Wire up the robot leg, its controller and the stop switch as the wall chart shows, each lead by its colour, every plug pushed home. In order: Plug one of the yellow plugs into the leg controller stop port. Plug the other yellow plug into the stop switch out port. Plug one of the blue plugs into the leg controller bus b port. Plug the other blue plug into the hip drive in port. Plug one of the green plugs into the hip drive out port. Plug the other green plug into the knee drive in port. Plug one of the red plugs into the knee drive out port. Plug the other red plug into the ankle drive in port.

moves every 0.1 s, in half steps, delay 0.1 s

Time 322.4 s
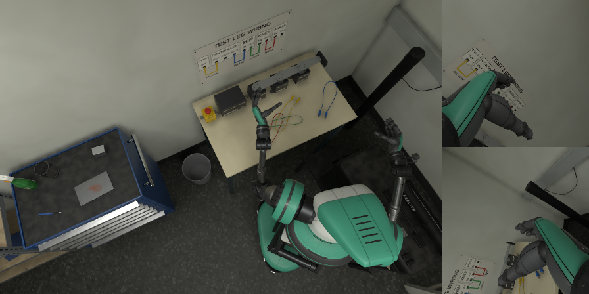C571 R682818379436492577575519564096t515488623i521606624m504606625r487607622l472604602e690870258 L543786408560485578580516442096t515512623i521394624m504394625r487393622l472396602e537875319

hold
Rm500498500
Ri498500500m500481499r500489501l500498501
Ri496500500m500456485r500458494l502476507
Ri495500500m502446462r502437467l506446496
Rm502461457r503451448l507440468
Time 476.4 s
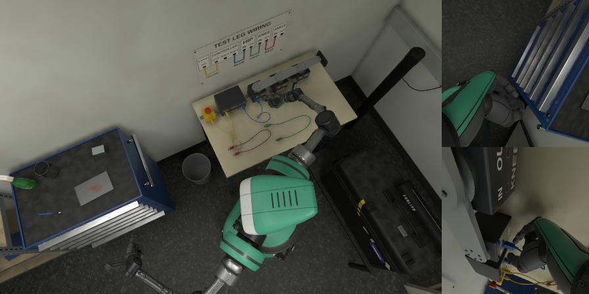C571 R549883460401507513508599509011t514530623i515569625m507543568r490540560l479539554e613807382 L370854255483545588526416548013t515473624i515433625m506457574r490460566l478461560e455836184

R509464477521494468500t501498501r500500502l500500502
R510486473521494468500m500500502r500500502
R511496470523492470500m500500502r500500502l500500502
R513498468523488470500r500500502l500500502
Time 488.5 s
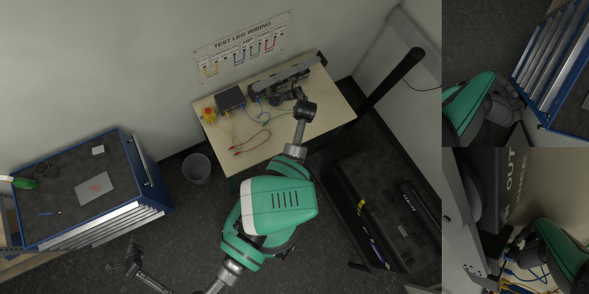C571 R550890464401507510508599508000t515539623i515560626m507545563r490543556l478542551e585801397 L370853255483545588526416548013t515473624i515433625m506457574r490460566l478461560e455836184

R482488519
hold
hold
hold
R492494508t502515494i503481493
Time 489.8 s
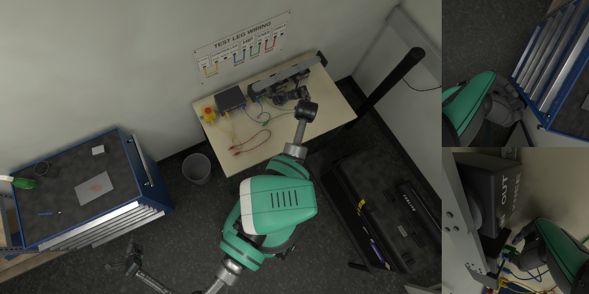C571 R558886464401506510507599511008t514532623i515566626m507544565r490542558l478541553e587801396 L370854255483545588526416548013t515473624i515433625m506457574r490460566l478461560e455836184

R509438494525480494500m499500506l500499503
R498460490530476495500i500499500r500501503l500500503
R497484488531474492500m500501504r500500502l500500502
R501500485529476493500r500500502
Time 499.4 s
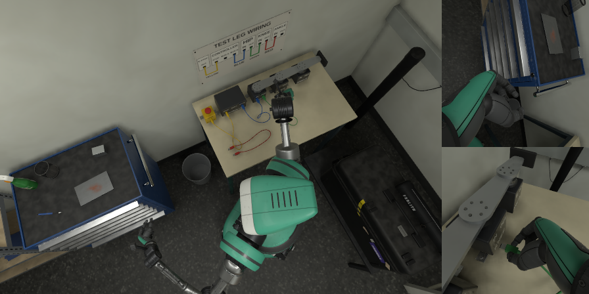C571 R577889468475589539591509540004t515533624i516559625m507545562r490543556l478542551e555777390 L391853277512536593579440513013t515473624i515433625m506457574r490460566l478461560e465854185

L556498562506530525500
L557498564506530525500
L559496566507530527500
L559496566507530527500
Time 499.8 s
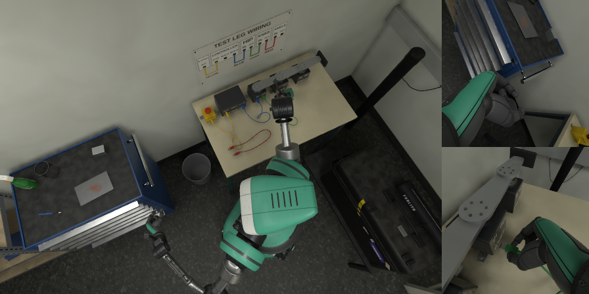C571 R577889468475589539591509540004t515533624i516559625m507545562r490543556l478542551e555777390 L403853290525536590589455493013t515473624i515433625m506457574r490460566l478461560e467858187

L561498565505530528500
L559498566504530526500
L559496566506530525500
L559496566506530525500
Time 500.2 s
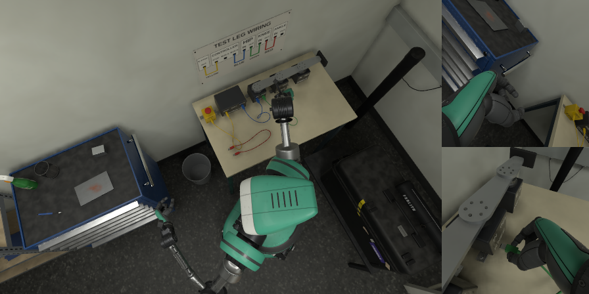C571 R577889468475589539591509540004t515533624i516559625m507545562r490543556l478542551e555777390 L416852304537539584592473472013t515473624i515433625m506457574r490460566l478461560e466860190

L559496564505530528500
L556496562505530528500
L554496561506530525500
L554496559506530525500
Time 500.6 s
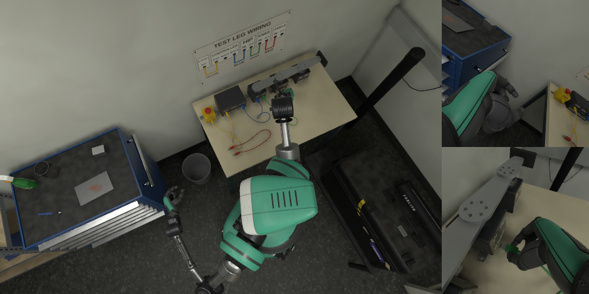C571 R577889468475589539591509540004t515533624i516559625m507545562r490543556l478542551e555777390 L428852317546544577587492452013t515473624i515433625m506457574r490460566l478461560e462863196

L551498556504530526500
L548498554504530526500
L543496551506528525500
L541496548507528527500
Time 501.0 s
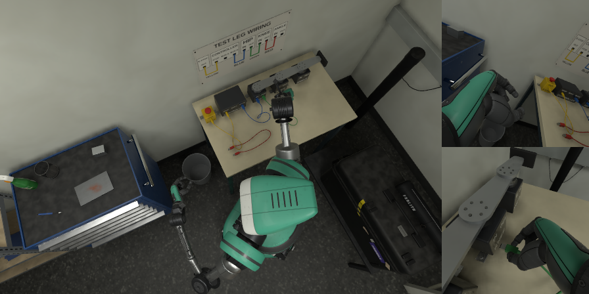C571 R577889468475589539591509540004t515533624i516559625m507545562r490543556l478542551e555777390 L439852328553551568575509434013t515473624i515433625m506457574r490460566l478461560e458865205

L537498542505530528500
L536496538504530526500
L530496532504530526500
L525496527506528523500
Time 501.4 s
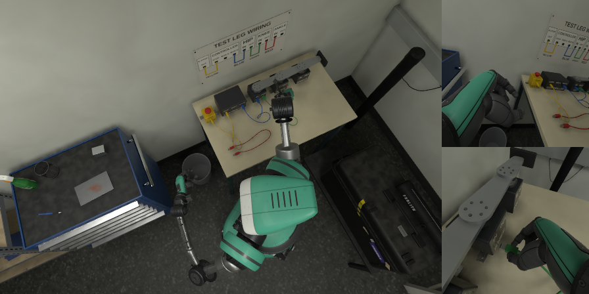C571 R577889468475589539591509540004t515533624i516559625m507545562r490543556l478542551e555777390 L447851336556559558556524421013t515473624i515433625m506457574r490460566l478461560e454867214

L514498515504518516500
hold
L500498500
hold
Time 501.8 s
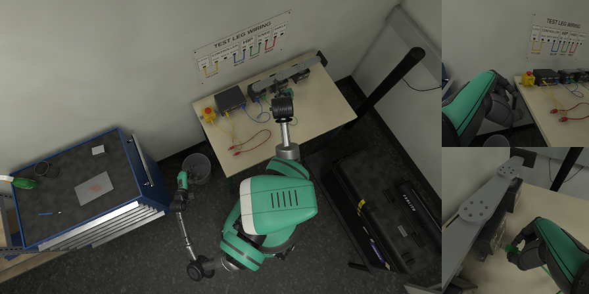C571 R577889468475589539591509540004t515533624i516559625m507545562r490543556l478542551e555777390 L449851339557563553544531416013t515473624i515433625m506457574r490460566l478461560e452866219

hold
R504502507504500499500 L500500500
R505504513508500498500
R503502514
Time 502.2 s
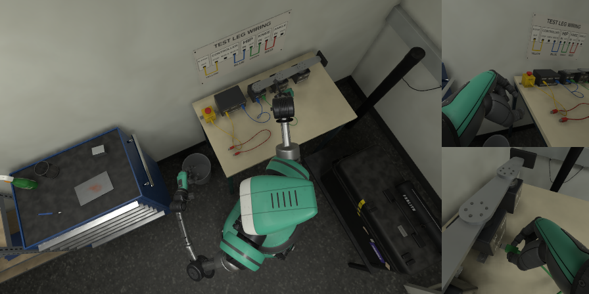C571 R577889469475588540591508540004t515533624i516559625m507545562r490543556l478542551e556778390 L449851339557563553545531416013t515473624i515433625m506457574r490460566l478461560e452867219

R500500510
R496498507
R496500507
R496500509
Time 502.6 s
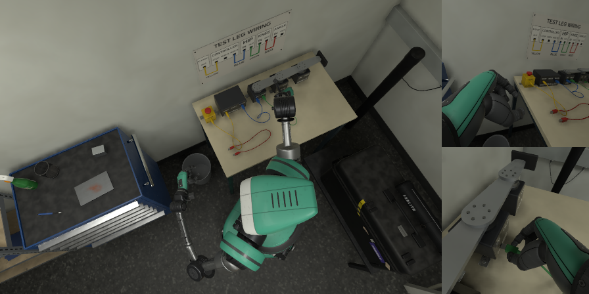C571 R577889471475588542591507540004t515533624i516559625m507545562r490543556l478542551e558779391 L449851339557563553545531416013t515473624i515433625m506457574r490460566l478461560e452867219

R496500509
hold
R497498503
Rt501511497i502488497
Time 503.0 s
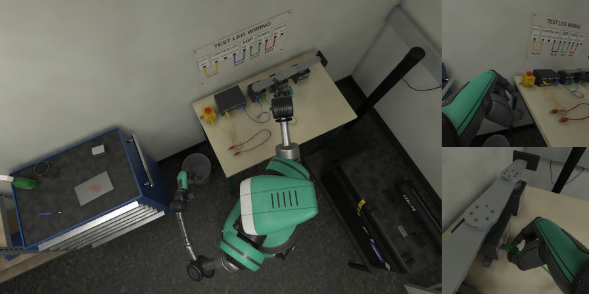C571 R577890472475588542591507540004t515533624i516559625m507545562r490543556l478542551e555780392 L449851339557563553545531416013t515473624i515433625m506457574r490460566l478461560e452867219

Rt501510497i502489497
R499500502t501514496i502485495m500500501e508500500
R495500505t502521492i504478490
R490500509t503528488i505472486
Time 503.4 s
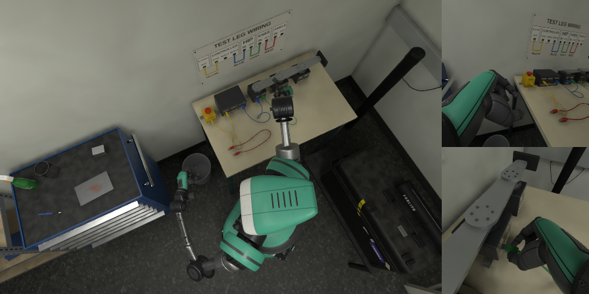C571 R577889472476588542591507540003t515533624i516559626m507545563r490543556l478542551e556780391 L449851339557563553545531416013t515473624i515433625m506457574r490460566l478461560e452867219

R484500512t504531486i506469484
R483500514t505533485i507466482e474510502
R483502514t505532485e469512501
R481500515e469512499
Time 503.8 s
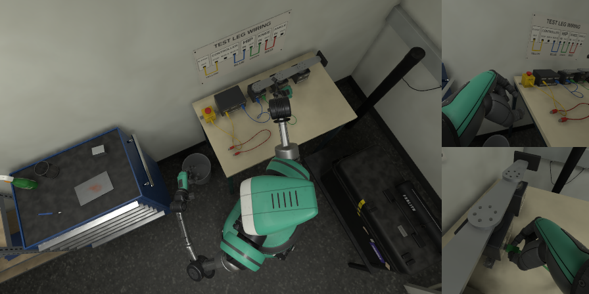C571 R576889474476588542592506539002t514535624i516559626m507545563r490543556l478542551e553781392 L449851339556563553544531416013t515473624i515433625m506457574r490460566l478461560e451867219

R479502515e477514499
R479504515502498501500e488508501
R479504515
R482504513
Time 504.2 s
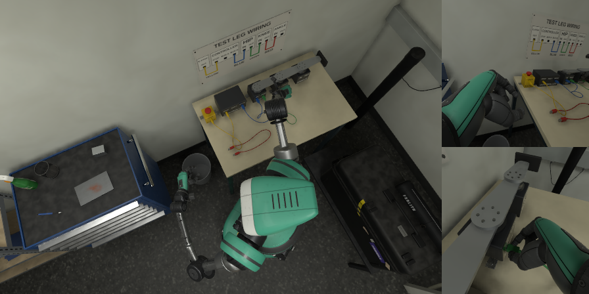C571 R575889475477587542592506539001t514536623i515560626m507545563r490543556l478542551e549783392 L450851338556563553544531416013t515473624i515433625m506457574r490460566l478461560e451867219

hold
hold
R493502506t504524490i505472488 L457502492500484500500
R502500500t501508497i501490497 L417502479500470500500
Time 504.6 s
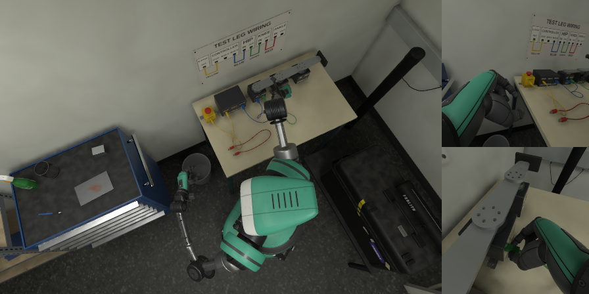C571 R575889475477587542592506539001t514536623i515560626m507545563r490543556l478542551e548783392 L449851338556563554545531416013t515473624i515433625m506457574r490460566l478461560e451867219

R502500500499498502500t500499500i500501500 L394502470500462500500
R500498500i500501500 L394500470500462500500
R501484496t500499500i500501500 L396500470500462500500
R505466488t500498500i500501500e515468484 L405500474500466500500
